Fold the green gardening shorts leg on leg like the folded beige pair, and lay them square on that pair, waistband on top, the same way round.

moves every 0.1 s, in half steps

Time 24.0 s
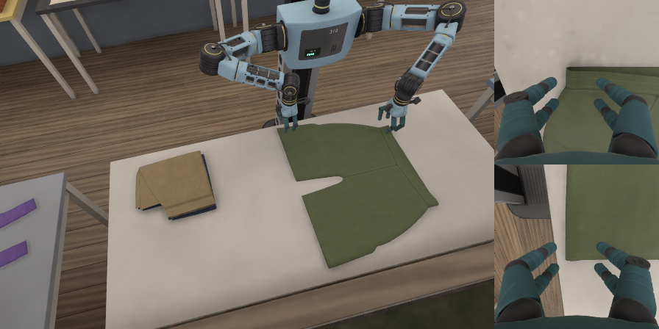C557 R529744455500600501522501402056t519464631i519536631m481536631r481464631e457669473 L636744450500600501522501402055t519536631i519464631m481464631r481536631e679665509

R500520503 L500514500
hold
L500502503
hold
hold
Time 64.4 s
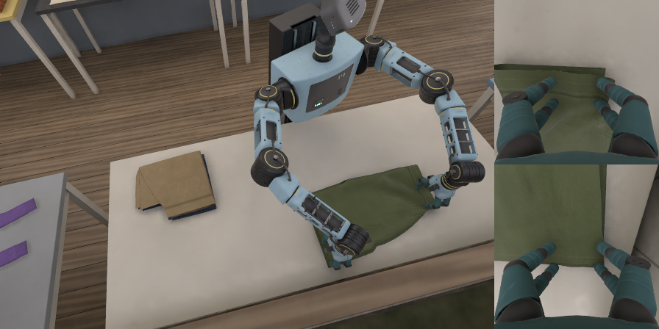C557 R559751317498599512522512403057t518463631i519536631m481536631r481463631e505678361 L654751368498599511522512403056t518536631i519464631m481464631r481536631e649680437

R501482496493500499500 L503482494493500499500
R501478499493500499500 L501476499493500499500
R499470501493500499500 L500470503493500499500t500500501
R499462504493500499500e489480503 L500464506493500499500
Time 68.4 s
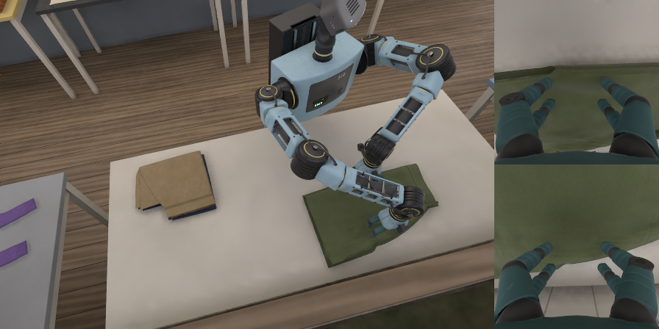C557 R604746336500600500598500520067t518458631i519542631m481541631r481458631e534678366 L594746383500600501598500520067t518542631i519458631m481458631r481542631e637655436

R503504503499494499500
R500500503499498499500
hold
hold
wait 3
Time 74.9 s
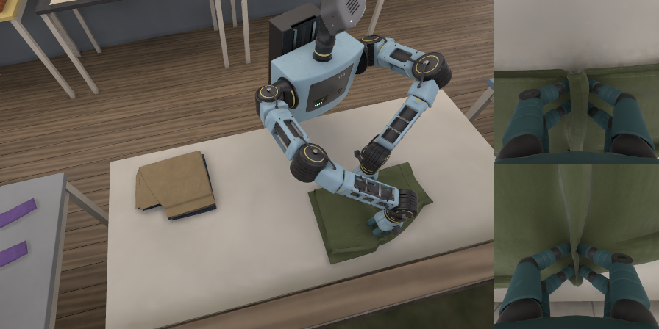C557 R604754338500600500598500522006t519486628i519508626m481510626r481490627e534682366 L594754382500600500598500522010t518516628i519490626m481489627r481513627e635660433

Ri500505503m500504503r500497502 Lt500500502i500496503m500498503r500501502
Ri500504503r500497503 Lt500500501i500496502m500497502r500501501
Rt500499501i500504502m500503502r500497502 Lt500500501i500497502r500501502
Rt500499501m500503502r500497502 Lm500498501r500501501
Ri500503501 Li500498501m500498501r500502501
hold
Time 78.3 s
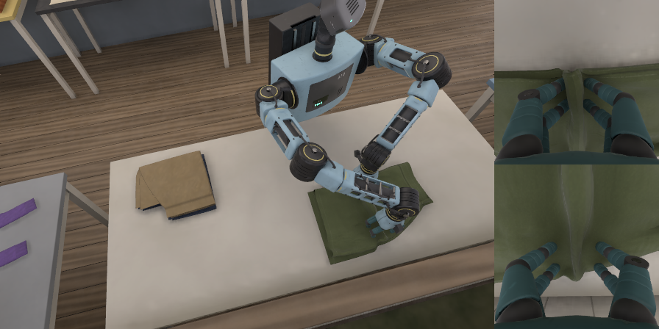C557 R604752338500600500598500522054t519465631i519535631m481535631r481465631e534681366 L594754382500600500598500522019t518518630i519483631m481485630r481517630e635660433

R499516504
R497516506
R499514504 L499506501t500500501i500499500
R499510504
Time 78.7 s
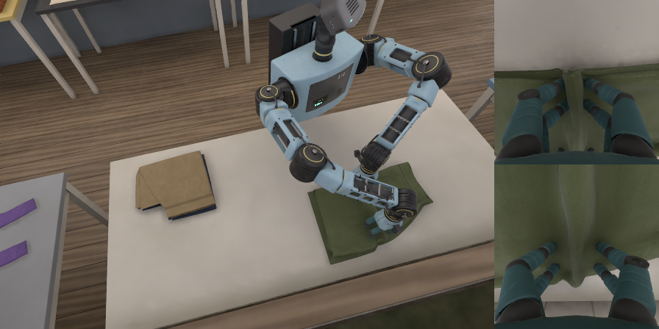C557 R604754338500600500598500522054t519465631i519535631m481535631r481465631e534682366 L594754382500600500598500522019t518518630i519483631m481485630r481517630e635660433

hold
hold
hold
Rt500505500i500495500m500495500r500505500 Lt500495498i500507498m500505499r500493498
Lt500486494i500521491m500519492r500479491
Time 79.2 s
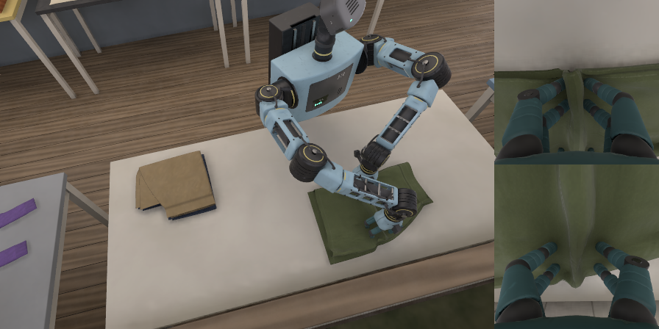C557 R604754338500600499598500522052t519466631i519534631m481534631r481466631e534682366 L594754382500600500598500522016t518517630i519484630m481486630r481516630e635660433

Lt500476489i500534481m500532482r500467481
Rt500505500i500495500m500495500r500505500 Lt500475486i500536476m500535476r500464475
Rt500505500i500495500m500495500r500505500 Lt500477487i500532478r500464476
Ri500495500m500495500r500505500
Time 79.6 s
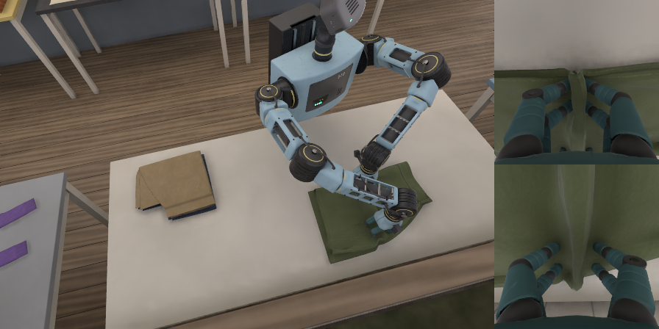C557 R604754338500600499598500522044t519470631i519531631m481531631r481470631e534682366 L594754382500600500598500522004t518512628i519491628m481492628r481512629e635660433

Rt500505500i500495500m500495500r500505500
Rt500505500i500495500m500495500r500505500
Rt500505500i500495500m500495500r500505500
Rt500505500i500495500m500495500r500505500
Rt500505500i500495500m500495500r500505500
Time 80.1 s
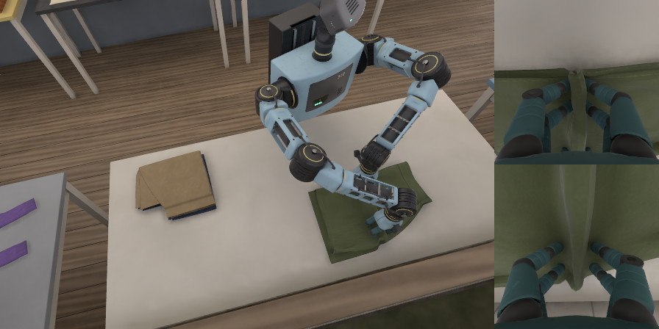C557 R604754338500600500598500522037t519474631i519527631m481528631r481474631e534682366 L594754382501600500598499522004t518512628i519491628m481492628r481512629e635660433

Rt500505500i500495500m500495500r500505500
Rt500505500i500495500m500495500r500505500
Rt500505500i500494500m500494500r500505500
Rt500505500r500505500
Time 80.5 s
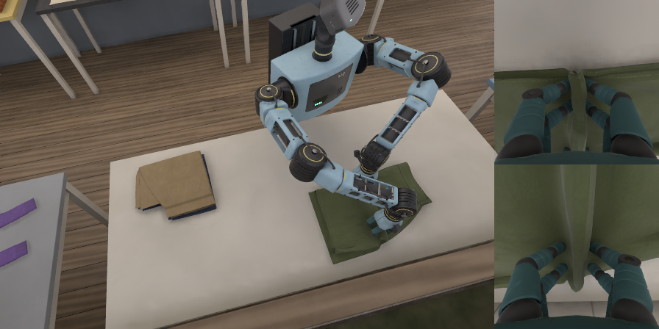C557 R604754338500600500598500522030t519478631i519524631m481524631r481478631e534682366 L594754382501600500598499522004t518512628i519491628m481492628r481512629e635660433

Rt500506500i500494500m500494500r500505500
Rt500506500i500494500m500494500r500505500
Rt500506500i500494500m500494500r500505500
Rt500506500i500494500m500494500r500505500
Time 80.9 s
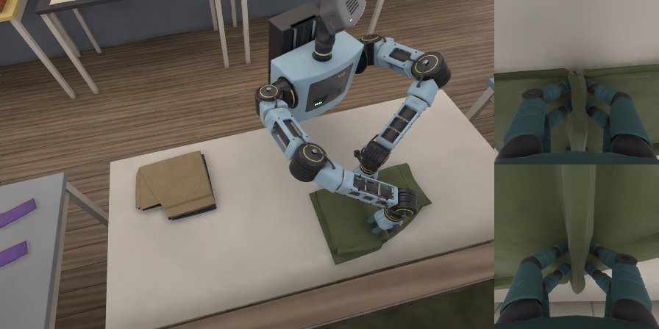C557 R604754338500600500598500522021t519483632i519520632m481520632r481483631e534682366 L594754382501600500598500522004t518512628i519491628m481492628r481512629e635660433

Rt500507500i500493500m500494500r500505500
Rt500507499i500493499m500493499r500505500
Rt500501499i500493499m500493499r500505500
Rt500500499i500493499m500493499r500506500
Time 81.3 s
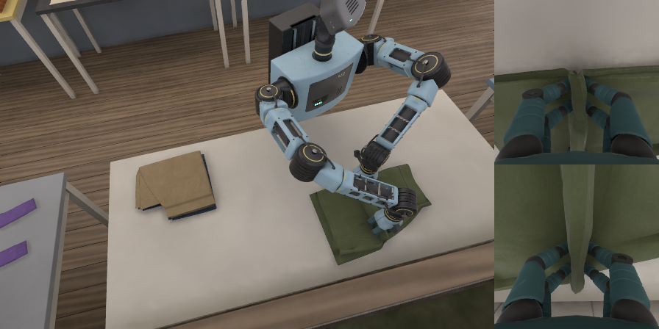C557 R604754338500600500598500522013t519487632i519516632m481515632r481487631e534682366 L594754382501600500598500522004t518512628i519491628m481492628r481512629e635660433

Ri500493499m500493499
Ri500493499m500496499r500502499
Rt500503499i500495498m500495498r500506498
Rt500514494i500478489m500478489r500523488
Rt500524488i500465478m500465478r500536477
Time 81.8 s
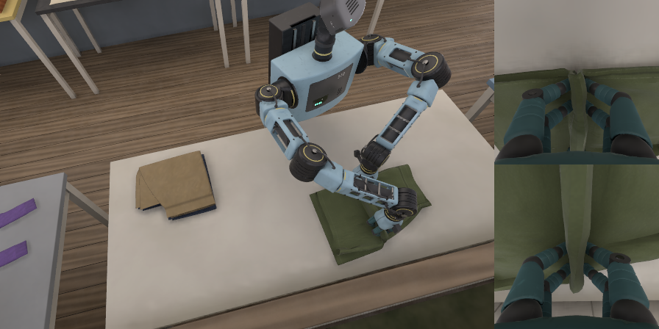C557 R604754338500600499598500522009t519487631i519512631m481513631r481489631e534682366 L594754382500600500598500522004t518512628i519491628m481492628r481512629e635660433

Rt500528483i500460470m500459470r500541469
Rt500526484i500462471r500539470
hold
Ri500463472m500461471
hold
hold
hold
hold
hold
L500508503
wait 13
R499498501e506494503 L500496503e498506496
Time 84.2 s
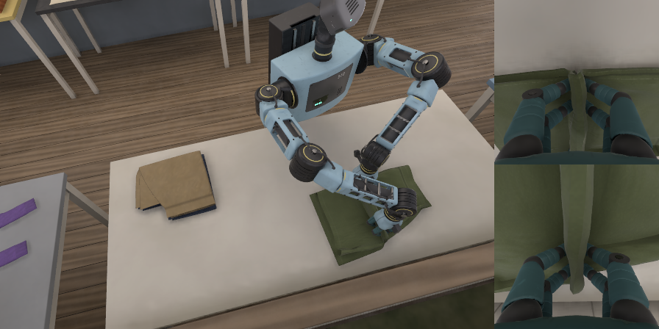C557 R604754338500600499598500522005t519489630i519510630m481512631r481491630e534682366 L594754382501600500598500522004t518511628i519491628m481492628r481512629e635660433

R499484501 L500484503e503492506
R499470501 L500470503
R499456501 L499458501
R497448503 L499450501m500532478
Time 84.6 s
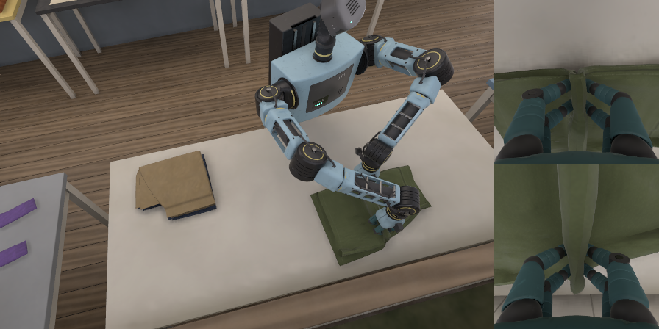C557 R604749338500600500598500522005t519489630i519510630m481512631r481491630e533679366 L594749382500600500598500522004t518511628i519491628m481492628r481511629e635657434

R497444503 L500446503
R500444503 L500444503
R500444503 L500446503
R500446503 L500448503
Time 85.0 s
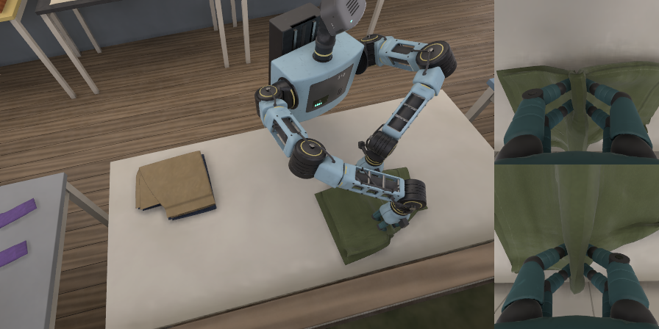C557 R604739338500600500598500522005t519489630i519510630m481512631r481491630e532675366 L594739382500600500598500522004t518511628i519491628m481492628r481512629e636653437

R499450501 L500450503
R499456501e506478505 L500456503
R500462503 L497464503
R499476504 L499478501
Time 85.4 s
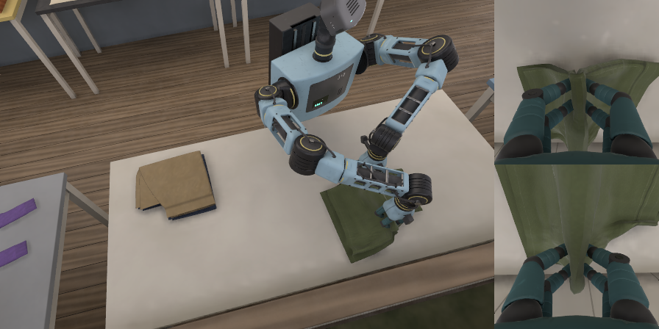C557 R604731338500600500598500522005t519489630i519510630m481512631r481491630e532671366 L594732382500600500598500522004t518511628i519491628m481492628r481512629e637649439

R499488504
hold
hold
hold
R500488503 L500490503
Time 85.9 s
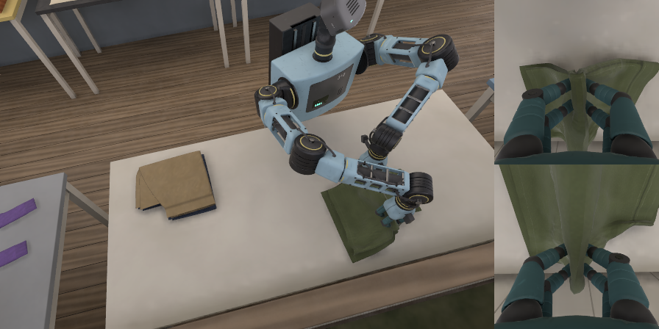C557 R604731338500600500598500522005t519489630i519510630m481512631r481491630e532670366 L594731382500600500598500522004t518511628i519491628m481492628r481512629e637649439

R500478503 L500478503
R500470503 L500470503
R499466504 L499466504
R497462503 L499464504
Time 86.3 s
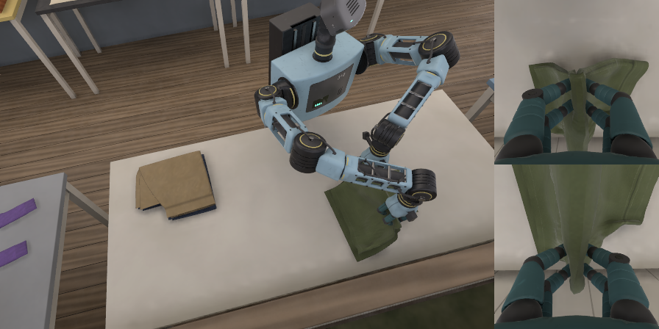C557 R604726338500600500598500522005t519489630i519510630m481512631r481491630e532669367 L594726382500600500598500522004t518511628i519491628m481492628r481512629e637647440

R497460503 L500460503
R497458503 L500458503
R499456504 L499458504
R500454503 L499456504
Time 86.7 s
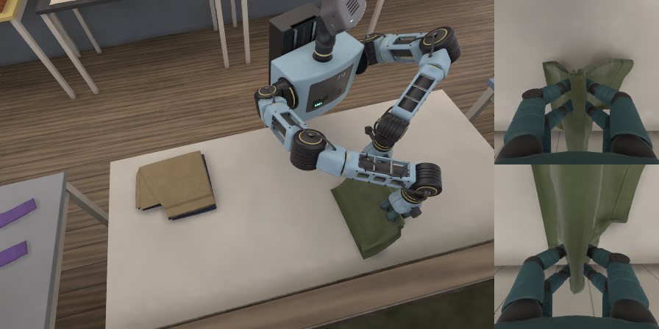C557 R603718338500600500598500522005t519489630i519510630m481512631r481491630e532666367 L594718382500600500598500522004t518511628i519491628m481492628r481512629e637645442

R499452504 L499452504
R499450504 L500450506
R497448506500502500500e509476511 L503448506500502500500
R497446506500504500500 L503448506500504500500
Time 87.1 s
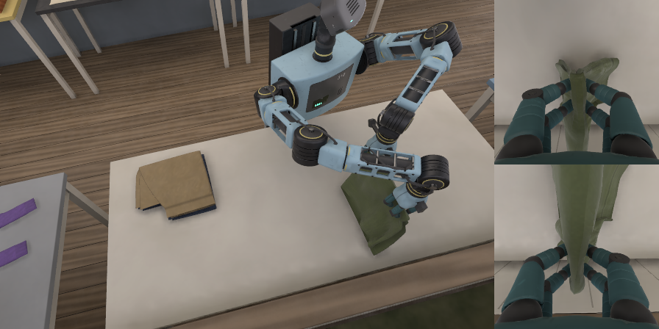C557 R603710339500600500598500521005t519489630i519510630m481512631r481491630e533663369 L594709382500600500598500521004t518511628i519491628m481492628r481512629e637642444

R495446506501506499500 L503448508501506499500
R495446506501506499500 L503448508500506497500
R493450507501508499500 L506450508500508497500
R495454506500510497500r500538471 L510454507500510497500
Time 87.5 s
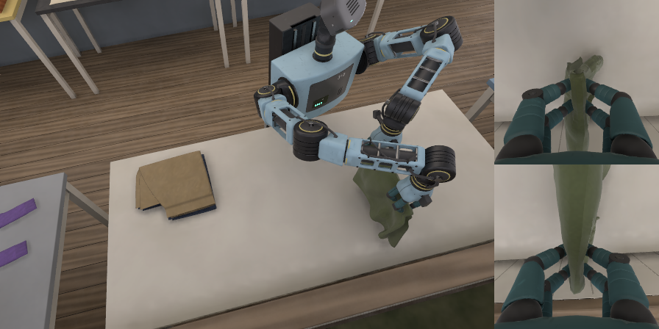C557 R603700339501600500599498517005t519489630i519510630m481512631r481491630e533659370 L595700383502600500599498517004t518511628i519491628m481492628r481512629e637639447

R492458506500514497500 L515458508501514496500
R492462506500518494500 L520462510503518494500
R489464506500522494500 L526464510503522494500
R488468508500526494500 L530468508500526494500
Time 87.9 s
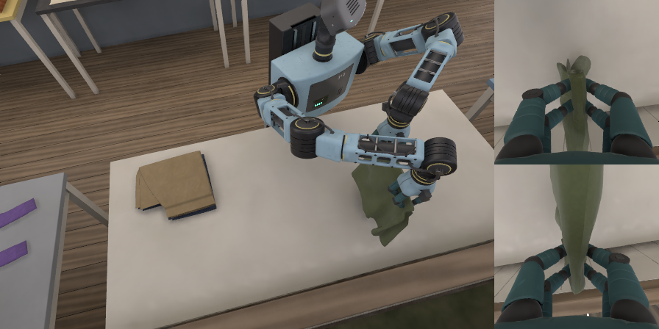C557 R601694340505600500600495505005t518489630i519510630m481512631r481491630e530656370 L599694385505600501600495505004t518511628i519492628m481492628r481512629e638638449

R488470508500530494500 L533472508500530494500
R486474509501532493500e477484501 L537476507500532492500
R486478509501534493500 L540478507500534492500
R486480512498536493500 L541480505500536492500
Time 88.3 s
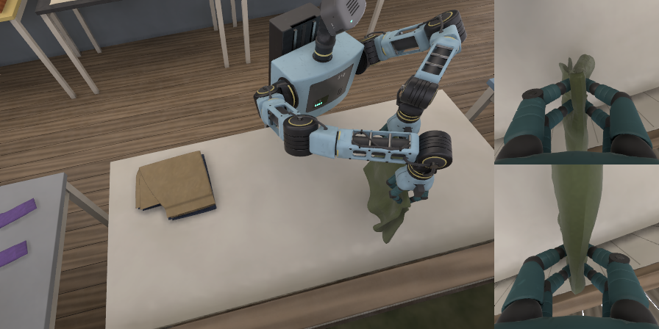C557 R599690341509600499599491486005t518489630i519510630m481512631r481491630e526653370 L606689385509600499599491486003t519511628i519492628m481492628r481512629e640638451

R487482515498538493500 L543484504500538492500
R487484518498538493500 L545488501498538493500
R488488516498540493500t501525485 L547490499498538493500
R490490518498538493500 L547490496497538492500m500532477
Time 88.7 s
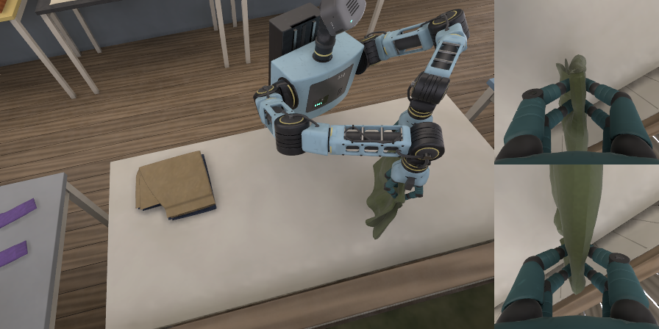C557 R597687343512599494592487463004t518489629i519510630m481512631r481491630e520651370 L614687385512599495592487463003t519511628i519492628m481492628r481511629e644639454

R491492519498538493500 L544492496497538492500
R492494520497536492500e479486502 L542494495497538492500t500478488
R494496522495536493500 L542496492495536493500
R497496521497534494500 L541496491495534493500
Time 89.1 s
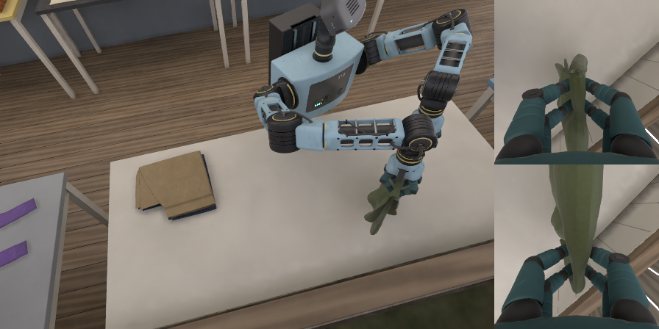C557 R596687347515598489580482444004t518490629i519510630m481512631r481492630e515649370 L622687383514598490580482443003t519511628i519492628m481492628r481511629e648640456

R500496521497532494500 L538498491495532493500
R501498520497530494500 L535498491497530494500
R501498517497528497500t500523487 L532498491497528494500
R501498517497526497500 L529498491496524496500
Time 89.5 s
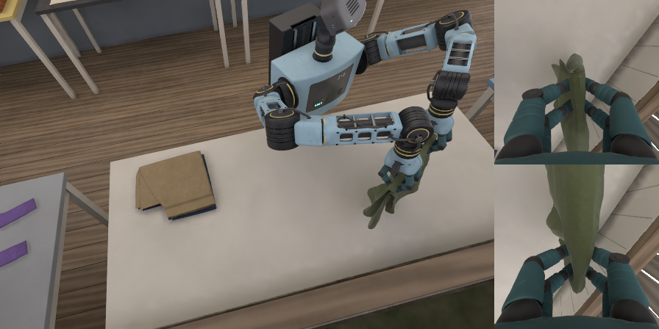C557 R597686349515598484568478430003t518491628i519510630m481512631r481492630e514647371 L629686381515598485568479430003t520511628i519492628m481492628r481511629e652642458

R501498517497524497500 L526498492496522496500t499478488
R501498517497520497500 L524498492496520496500
R502498515497520497500 L522498493497520497500
R504498514497518497500 L520498493497518497500
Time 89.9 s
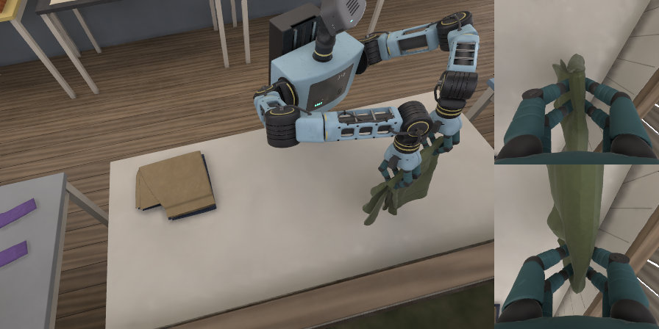C557 R597686352514597481558476422003t518491628i519510630m481512631r481492630e514646372 L633686379514597481558476422003t520511628i519491628m481492628r481511629e654644459

R504498514497516497500 L518500495497516497500
R503498511499514499500e506490508 L515500495497514497500
R502496510499512499500 L513498495497512497500
R500498508 L507498498499508499500
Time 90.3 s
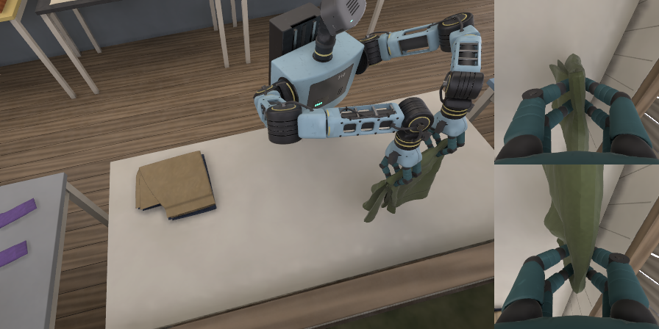C557 R598686353513597478552474418003t518491628i519510630m481512631r481492630e515644373 L636687377514597478552475418003t520511628i519491628m481492628r481511629e656645460

hold
L500498503
hold
hold
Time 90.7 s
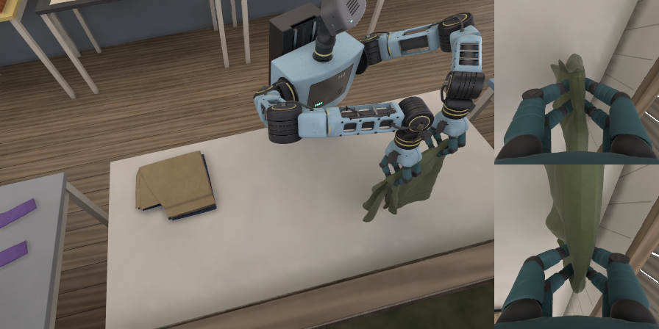C557 R598687354513597478551474418003t518491628i519510630m481512631r481492630e515644373 L636687377513597478551475418003t520510628i519491628m481492628r481511629e656645460

hold
hold
L497498503
hold
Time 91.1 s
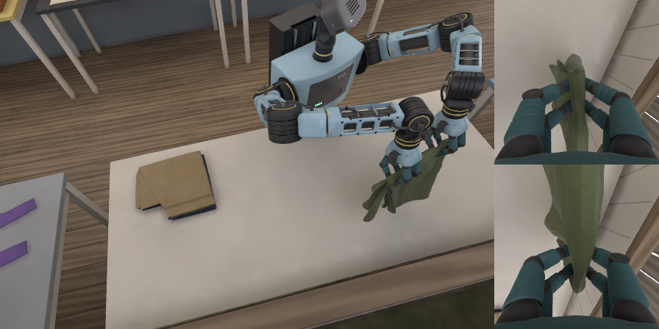C557 R598687354513597478551474418003t518491628i519510630m481512631r481492630e515644373 L636687377513597478551475418003t520510628i519491628m481492628r481511629e656645460

hold
hold
hold
hold
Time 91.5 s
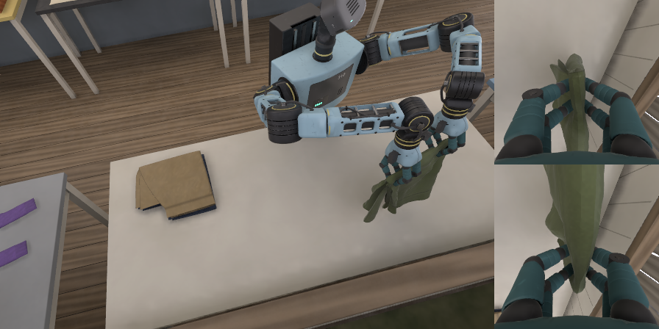C557 R598687354513597478551474418003t518491628i519510630m481512631r481492630e515644373 L636687377513597478551475418003t520510628i519491628m481492628r481511629e656645460

hold
hold
hold
hold
